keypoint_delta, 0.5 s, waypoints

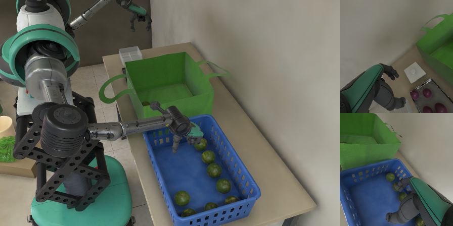R 44 817 755, -15 99 -1, 68 11 73, 69, tips 15 5 125, 24 89 126, 6 89 125, -10 40 66, -22 39 59. L -153 722 1476, -1 100 -1, -96 -1 -29, 57, tips 15 -11 124, 24 -82 126, 6 -83 125, -10 -41 66, -21 -40 59. Base. Camera 990, 0 66 75, 100 0 0

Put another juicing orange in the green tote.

R500597375499500508493498502t500500500i500500500m500499500r500500500l500500500 L500500500496500499505500502t500500500m500500500r500500500l500500500 B500500500
